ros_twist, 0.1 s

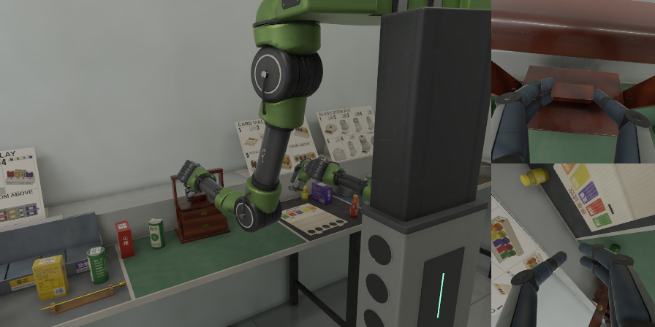R 609 -128 166, 70 9 -71, -67 42 -61, 18, tips 0 -18 146, 12 17 147, -12 17 147. L 685 272 167, 74 0 -67, -1 -100 -1, 54, tips 0 35 145, 12 -36 147, -12 -36 147. Base. Camera -577 626 664, 88 -39 -27, -42 -91 -4

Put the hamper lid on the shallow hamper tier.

right_twist: {linear: {x: 0.000, y: 0.000, z: 0.000}, angular: {x: 0.00, y: 0.00, z: 0.00}}
right_gripper: {position: 0.018}
right_thumb: {thumb_x: 0.000, thumb_y: 0.000, thumb_z: 0.000}
right_index: {index_x: 0.000, index_y: 0.000, index_z: 0.000}
right_middle: {middle_x: 0.000, middle_y: 0.000, middle_z: 0.000}
left_twist: {linear: {x: 0.000, y: 0.000, z: 0.000}, angular: {x: 0.00, y: 0.00, z: 0.00}}
left_gripper: {position: 0.039}
left_thumb: {thumb_x: 0.000, thumb_y: 0.000, thumb_z: 0.000}
left_index: {index_x: 0.000, index_y: 0.000, index_z: 0.000}
left_middle: {middle_x: 0.000, middle_y: 0.000, middle_z: 0.000}
cmd_vel: {linear: {x: 0.000, y: 0.000}, angular: {z: 0.00}}
